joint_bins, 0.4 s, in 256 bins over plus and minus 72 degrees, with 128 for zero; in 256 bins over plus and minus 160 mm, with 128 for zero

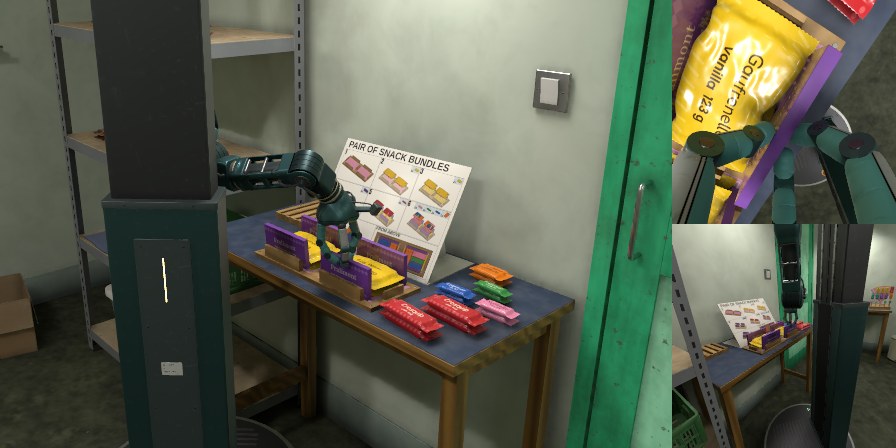R joints 115 4 98 39 -80 111, -14 -367 89, -3 -12 -99, -68 73 -7, 15, tips 0 -18 153, 13 7 152, -13 8 152. Torso joints 777. Base. Camera -1532 -385 730, 94 2 -34, 2 -100 1

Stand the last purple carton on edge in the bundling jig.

128 128 128 128 128 128 37 128 123 128 131 131 128 125 131 128 128 128 128 128
